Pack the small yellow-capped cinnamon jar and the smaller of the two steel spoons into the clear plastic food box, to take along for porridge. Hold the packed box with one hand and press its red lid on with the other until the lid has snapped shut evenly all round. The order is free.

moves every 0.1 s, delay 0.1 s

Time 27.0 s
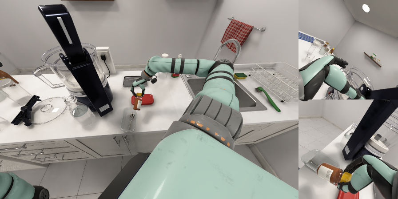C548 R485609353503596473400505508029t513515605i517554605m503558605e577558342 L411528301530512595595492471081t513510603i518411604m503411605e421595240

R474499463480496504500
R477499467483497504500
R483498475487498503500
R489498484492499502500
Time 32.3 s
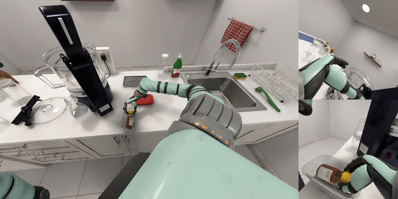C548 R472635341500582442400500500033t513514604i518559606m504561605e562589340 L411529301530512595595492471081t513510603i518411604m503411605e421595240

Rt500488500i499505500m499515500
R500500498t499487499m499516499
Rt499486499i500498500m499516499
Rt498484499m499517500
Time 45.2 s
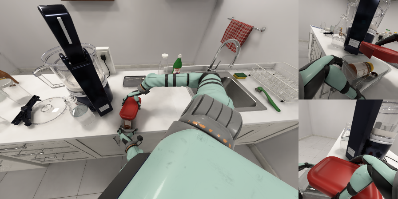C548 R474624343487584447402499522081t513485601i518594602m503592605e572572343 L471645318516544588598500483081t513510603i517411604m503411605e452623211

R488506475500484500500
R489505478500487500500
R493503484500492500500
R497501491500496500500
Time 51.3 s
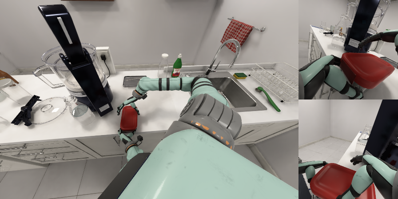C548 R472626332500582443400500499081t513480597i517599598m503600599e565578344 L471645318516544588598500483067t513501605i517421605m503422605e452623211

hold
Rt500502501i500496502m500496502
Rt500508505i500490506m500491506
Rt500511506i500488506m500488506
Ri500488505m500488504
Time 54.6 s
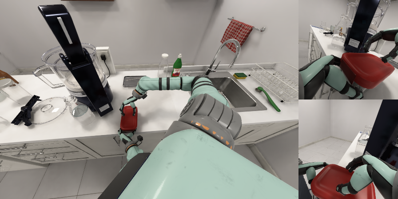C548 R472626332500582443400500499046t513510605i517568605m503569605e565578344 L471645318516544588598500483067t513501605i517421605m503422605e452623211

R500507498
R500508499
R501507499
R501505498
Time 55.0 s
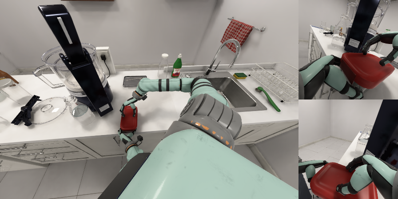C548 R472629332500582443400500499046t513510605i517568605m503569605e564580344 L471645318516544588598500483067t513501605i517421605m503422605e452623211

R500505498
R500506498
R501507499
Rm498501502
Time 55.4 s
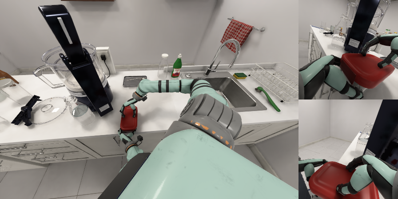C548 R471630332499582443400498499045t513510605i517568605m505568604e564581343 L471645318516544588598500483067t513501605i517421605m503422605e452623212

R502506498m498501502
Rm497500503
Rm496500503
hold
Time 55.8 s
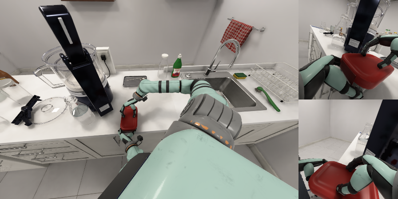C548 R471631332498582443400497500045t513510605i517568605m506568604e564582343 L471645318516544588598500482067t513501605i517421605m503422605e452623212

Rm497501503
R501505498m496502503
R501502498m496502504
R502497498
R501490499m496503503
R500484499
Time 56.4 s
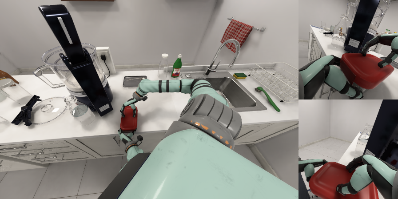C548 R472630332499582443400498499046t513510605i517568605m503568606e565581343 L471645318516544588598500482067t513501605i517421605m503422605e452623212

R500483498m500500499
R500487498m502499498
R500492498m503499498 Lt502490500
hold
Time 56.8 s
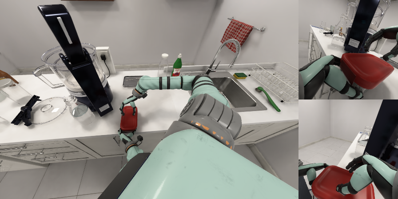C548 R472624332500582443400499499046t513510605i517568605m501569607e565577344 L471645318516544588598500483067t513501605i517421606m503422605e452623211

hold
hold
R500494502t500497500i500503500m500503500 Lt501493501i500506500
R499489507t500491500i500509500m500509500 Lt500498500i500502500m500501500
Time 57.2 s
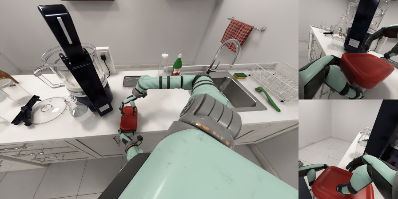C548 R472623332500582443400500499046t513510605i517568605m503569605e565576345 L471645318516544588598500483067t513501605i517421606m503422605e452623211

R499482513t500486500i500514500m500514500 Lt500501500i500499500m500499500
R499476518t500483499i500517499m500517500 Lt500501500i500498500m500498500
R499473521t500486499i500513499m500513500 L500498495t500502500i500498500m500497500
R499473521 L500497490t500502500i500497500m500497500
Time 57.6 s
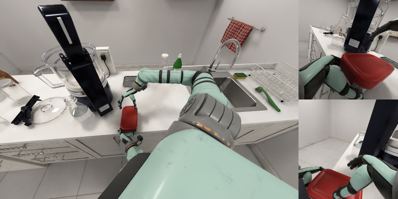C548 R472615339500582443400500499078t513495604i517585605m503585606e564573346 L471645318516544588598500483070t512503604i518419605m503421605e452623211

R500474520t500497499 L501495484t500506499i500495500m500492500
R500477517 L501493479t500507499i500493499m500491500
R500483511 L501491475e507506474
R500489506 L501490474e512506471
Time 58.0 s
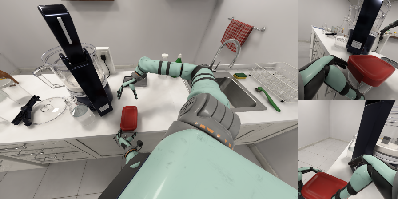C548 R471605348500582443400500499081t513490603i517588605m503589606e563567349 L472643310516544588598500483081t512509604i518413605m503413605e451625205

R500494502 L501491479e511504477
L501493487e508502485
L500496494
hold
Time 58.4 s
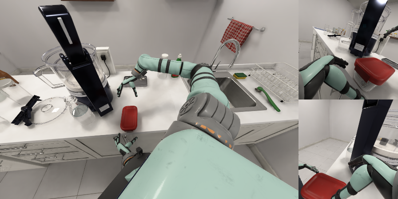C548 R471603349500582443400500499081t513490603i517588605m503589606e562566350 L472640303516544588598500483081t512511603i518411604m503411605e455627195

L500499499
hold
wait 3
L501499498
hold
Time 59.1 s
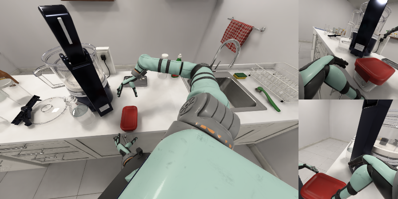C548 R471604349500582443400500499081t513490603i517588605m503589606e562566349 L472640303516544588598500483081t512511603i518411604m503411605e456627195

hold
hold
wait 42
L498495495
L495492490
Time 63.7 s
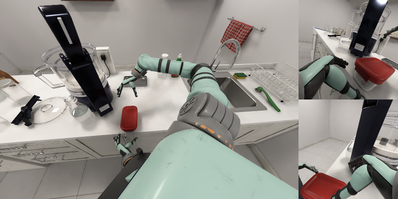C548 R471604349500582443400500499081t513490603i517588605m503589606e562566349 L472640303516544588598500483081t512510603i518411604m503411605e456627194

L492486484
L489479479
L486474480e491500485
L485471484e491499490
